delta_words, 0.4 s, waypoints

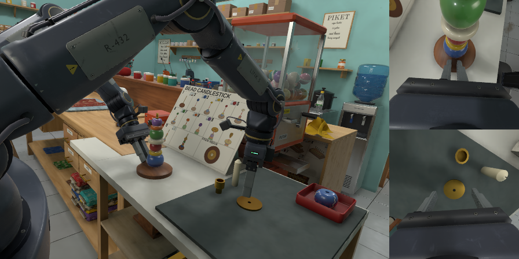R 169 287 574, -3 100 2, 29 -1 96, 86. L -142 321 771, 53 76 -38, -59 0 -80, 13. Base. Camera 355, 2 26 97, 100 -9 0

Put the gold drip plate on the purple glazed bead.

R right 10 down 6 near 4 tipnear 1 ccw 2 tipright 2 open 3 L down 8 near 1 tipleft 1 B500501500
